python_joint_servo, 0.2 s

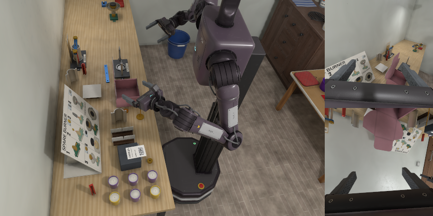R joints 19 117 -101 124 60 32 -121, 316 -382 1185, 83 51 -23, -56 80 -21, 110. L joints -18 20 31 141 -69 -2 -129, 420 158 1267, 67 -71 -22, -72 -69 2, 110. Torso joints 930. Base. Camera 413 945 2105, -10 -63 -77, -99 5 9
right.servo_j([0.326, 2.047, -1.764, 2.159, 1.049, 0.563, -2.106])
right.gripper.move(0.110)
left.servo_j([-0.318, 0.348, 0.549, 2.457, -1.210, -0.040, -2.258])
left.gripper.move(0.110)
torso.move(0.930)
base.move(0.000, 0.000, 0.000)

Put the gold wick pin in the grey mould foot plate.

right.servo_j([0.409, 1.933, -1.789, 2.153, 0.912, 0.459, -2.050])
left.servo_j([-0.317, 0.348, 0.549, 2.456, -1.210, -0.040, -2.257])
